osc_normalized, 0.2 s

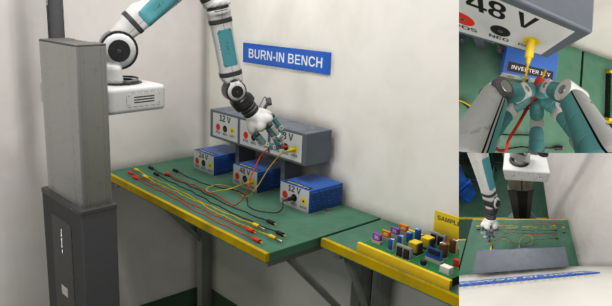R 551 -220 236, 59 -24 -77, -58 -79 -20, 8, tips 0 -12 145, 10 -3 145, 7 9 145, -6 11 146, -12 -6 145. Base. Camera -895 -1759 752, 60 76 -25, 78 -62 1

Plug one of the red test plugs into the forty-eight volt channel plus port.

[0.064, 0.256, 0.059, 0.001, 0.013, 0.228, 1.00, 0.000, 0.000, 0.000, 0.000, 0.000, 0.000, 0.000, 0.000, 0.000, 0.000, 0.000, 0.000, 0.000, 0.000, 0.000, 0.000, 0.000, 0.000]
